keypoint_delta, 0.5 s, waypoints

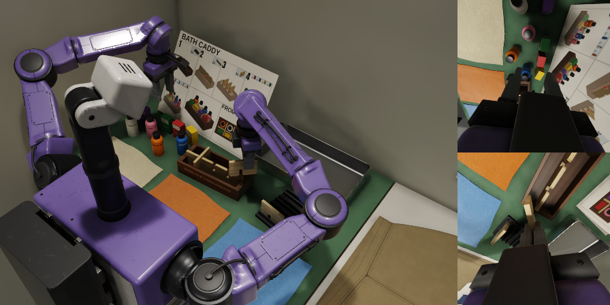R 53 925 893, 0 100 -1, -14 1 99, 7. L -207 859 1140, 0 100 0, 64 0 77, 45. Base. Camera 1062, 0 70 71, 100 0 0

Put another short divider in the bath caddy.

R435501559510499513491499489 L500500500 B500500500
